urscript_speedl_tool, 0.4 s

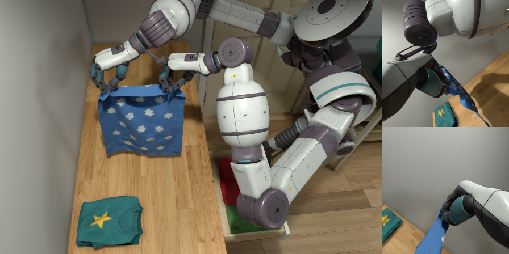R -233 709 698, -30 95 -9, -91 -32 -27, 0, tips 20 46 154, 30 62 154, 8 63 155. L -24 708 720, -33 94 4, 94 33 -12, 0, tips 20 -47 154, 29 -64 155, 4 -59 153. Base. Camera 2019, 4 79 61, 100 -5 0

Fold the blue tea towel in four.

speedl(in_tool([-0.006, -0.011, 0.037, 0.00, -0.01, 0.02]), a=5) # right
rq_move(255) # right
set_thumb([0.000, 0.000, 0.000]) # right
set_index([0.000, 0.000, 0.000]) # right
set_middle([0.000, 0.000, 0.000]) # right
speedl(in_tool([0.005, 0.011, 0.038, -0.03, 0.00, 0.00]), a=5) # left
rq_move(255) # left
set_thumb([0.000, 0.000, 0.000]) # left
set_index([0.000, 0.000, 0.000]) # left
set_middle([0.000, 0.000, 0.000]) # left
set_base([0.000, 0.000, 0.000])
